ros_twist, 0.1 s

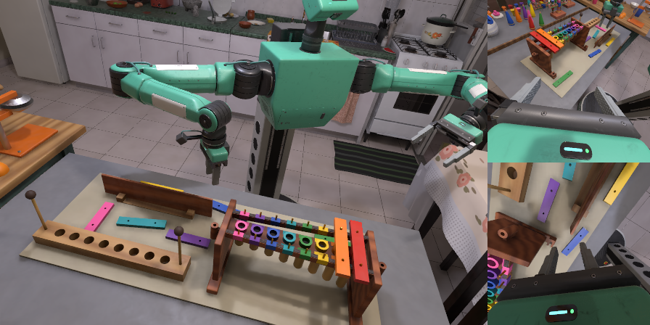R 369 -428 208, 0 1 -100, -99 -13 -1, 44. L 544 186 358, 6 -81 -59, -100 -7 0, 110. Base. Camera 1070 -603 811, -75 29 -60, 29 95 10

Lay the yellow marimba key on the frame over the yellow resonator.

right_twist: {linear: {x: -0.179, y: -0.149, z: -0.064}, angular: {x: 0.00, y: -0.01, z: -0.58}}
right_gripper: {position: 0.044}
left_twist: {linear: {x: 0.000, y: 0.000, z: 0.000}, angular: {x: 0.00, y: 0.00, z: 0.00}}
left_gripper: {position: 0.110}
cmd_vel: {linear: {x: 0.000, y: 0.000}, angular: {z: 0.00}}
